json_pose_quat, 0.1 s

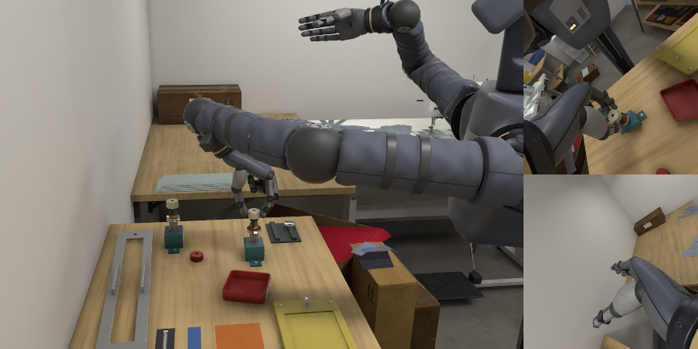R 462 -292 462, 91 37 -17, 37 -93 -4, 96, tips 15 -12 123, 21 106 124, 4 106 125, -13 107 122, -28 104 102. L 532 51 108, 0 0 -100, 98 20 0, 22, tips 15 -26 124, 24 -63 126, 7 -63 126, -10 -40 66, -22 -39 59. Base. Camera 345 1055 545, 16 -93 -33, -98 -17 1
{"right": {"position": [0.462, -0.292, 0.462], "rotation": [0.137, -0.754, -0.129, -0.629], "gripper": 0.096, "thumb": [0.015, -0.012, 0.123], "index": [0.021, 0.106, 0.124], "middle": [0.004, 0.106, 0.125], "ring": [-0.013, 0.107, 0.122], "little": [-0.028, 0.104, 0.102]}, "left": {"position": [0.532, 0.051, 0.108], "rotation": [0.001, -0.631, -0.776, 0.001], "gripper": 0.022, "thumb": [0.015, -0.026, 0.124], "index": [0.024, -0.063, 0.126], "middle": [0.007, -0.063, 0.126], "ring": [-0.010, -0.040, 0.066], "little": [-0.022, -0.039, 0.059]}, "base": [0.000, 0.000, 0.000]}

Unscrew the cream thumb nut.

{"left": {"position": [0.533, 0.051, 0.108], "gripper": 0.004, "thumb": [0.017, -0.045, 0.119], "index": [0.023, -0.056, 0.123], "middle": [0.006, -0.056, 0.122], "ring": [-0.010, -0.040, 0.063], "little": [-0.021, -0.039, 0.056]}}
